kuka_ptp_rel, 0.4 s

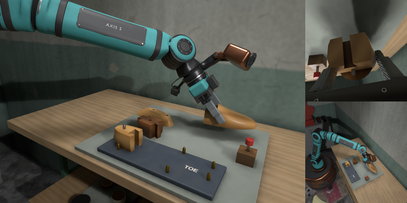R joints 0 19 86 -30 44 49, 956 -71 918, 54 -35 -77, 54 84 0, 73. Base. Camera 616 -585 1156, 23 92 -33, 97 -23 3

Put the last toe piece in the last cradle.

PTP_REL {A1 3.18, A2 -6.94, A3 8.72, A4 -2.17, A5 -0.74, A6 3.82}
GRIP(63.4)
